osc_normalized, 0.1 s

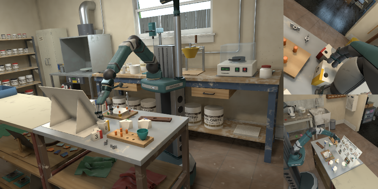R 669 308 923, -12 10 -99, 96 25 -9, 61, tips 15 9 125, 24 85 126, 7 85 125. Base. Camera 1182 1421 1346, -55 -79 -26, -81 59 -8

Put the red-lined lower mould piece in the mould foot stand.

[0.090, 0.054, -0.012, 0.024, 0.015, -0.042, -0.42, 0.000, -0.008, 0.000, 0.000, 0.006, 0.000, 0.002, 0.008, 0.000, 0.000, 0.000, 0.000]
